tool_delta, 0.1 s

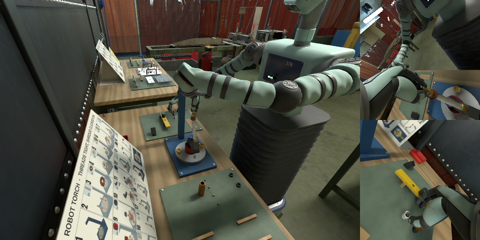R -28 567 974, 0 100 0, -94 0 -34, 29, tips 13 18 104, 20 60 105, 6 60 105. L 64 352 617, -1 100 2, -30 1 -95, 1, tips 16 -32 104, 20 -48 105, 5 -43 103. Base. Camera 624, 1 55 84, 100 -1 0

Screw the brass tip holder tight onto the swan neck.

R501500499500500500501t500500500 L502501499500500501499t495487495i498509497m500500500 B500500500
